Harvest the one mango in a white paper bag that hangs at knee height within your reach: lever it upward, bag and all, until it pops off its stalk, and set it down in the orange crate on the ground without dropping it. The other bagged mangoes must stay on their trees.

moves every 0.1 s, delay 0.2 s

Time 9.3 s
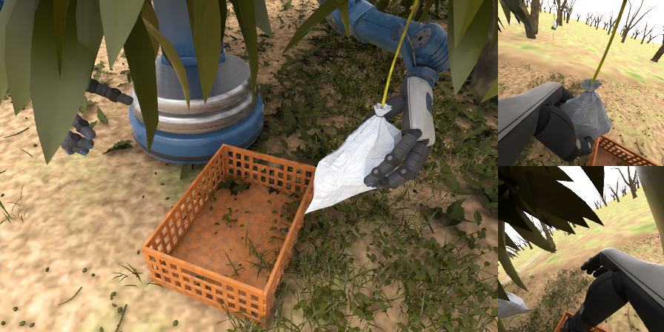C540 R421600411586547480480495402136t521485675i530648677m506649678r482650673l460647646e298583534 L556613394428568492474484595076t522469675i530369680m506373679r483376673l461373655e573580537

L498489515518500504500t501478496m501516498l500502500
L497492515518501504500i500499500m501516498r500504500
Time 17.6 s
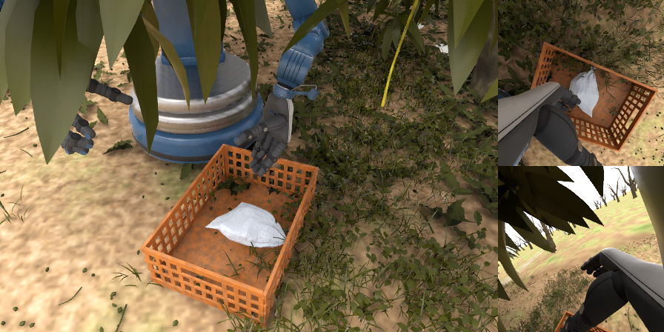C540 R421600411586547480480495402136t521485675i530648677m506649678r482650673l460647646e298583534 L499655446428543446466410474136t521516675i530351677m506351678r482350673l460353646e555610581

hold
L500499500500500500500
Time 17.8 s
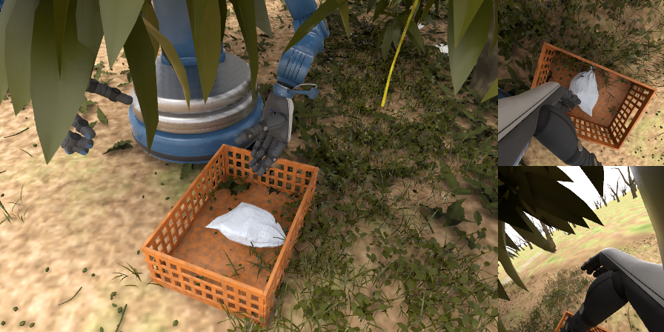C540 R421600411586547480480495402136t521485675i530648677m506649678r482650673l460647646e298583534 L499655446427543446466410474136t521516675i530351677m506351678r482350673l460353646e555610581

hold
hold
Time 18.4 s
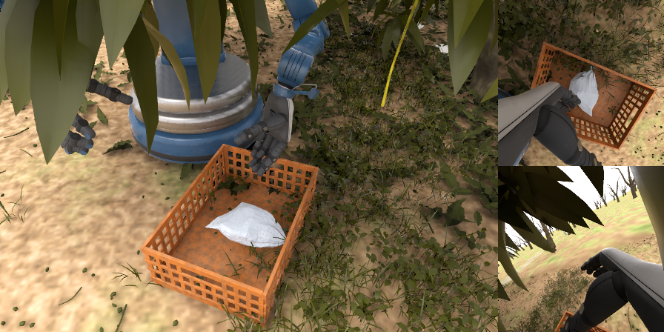C540 R421600411586547480480495402136t521485675i530648677m506649678r482650673l460647646e298583534 L499655446427543446466410474136t521516675i530351677m506351678r482350673l460353646e555610581

hold
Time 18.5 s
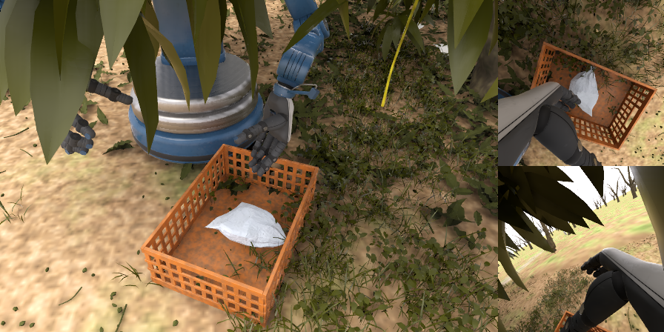C540 R421600411586547480480495402136t521485675i530648677m506649678r482650673l460647646e298583534 L499655446427543446466410474136t521516675i530351677m506351678r482350673l460353646e555610581

hold
hold
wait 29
done
